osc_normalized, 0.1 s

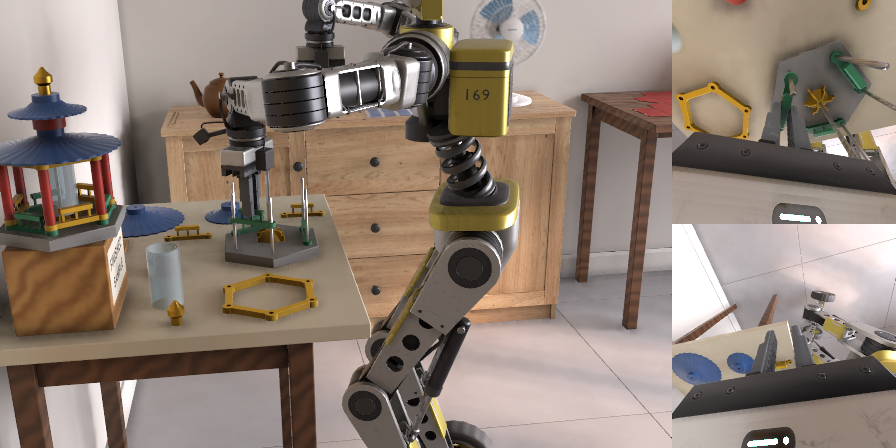R 321 -251 1013, 1 0 -100, -94 -35 -1, 22. L 323 263 905, 0 0 -100, -18 -98 0, 11. Base. Camera -168 1593 1358, 23 -92 -33, -97 -23 -2

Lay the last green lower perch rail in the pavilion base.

[0.000, 0.000, 0.000, 0.000, 0.000, 0.000, 0.60, 0.005, -0.002, -0.092, 0.000, 0.000, 0.000, 1.00, 0.000, 0.000, 0.000]
